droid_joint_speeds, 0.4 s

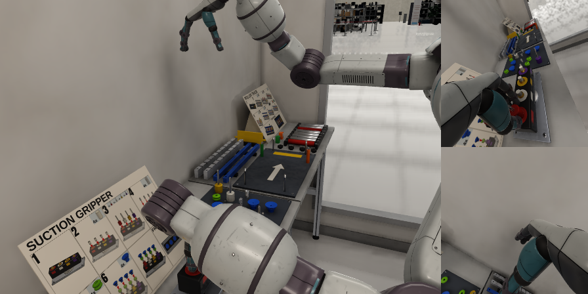R joints 97 11 -34 76 33 -111 31, 838 -54 581, 0 0 -100, 100 0 0, 119, tips 21 -14 152, 30 130 154, 6 130 155. L joints 33 51 -6 92 85 -86 -55, 627 455 113, 0 -1 -100, -43 90 -1, 26, tips 22 -35 153, 34 -81 155, 9 -81 155. Torso joints 543. Base. Camera 262 1032 670, 40 -84 -36, -91 -42 -4

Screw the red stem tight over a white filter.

[0.00, 0.00, 0.00, -0.02, 0.00, 0.01, -0.01, 0.00, 0.000, 0.000, 0.000, 0.000, 0.000, 0.000, 0.000, 0.000, 0.000, -0.44, -0.16, 0.37, 0.59, -1.14, 0.37, 1.88, 0.75, -0.002, 0.007, 0.001, 0.000, -0.007, 0.000, 0.000, -0.008, -0.002, 0.001, 0.000, 0.000, 0.000]
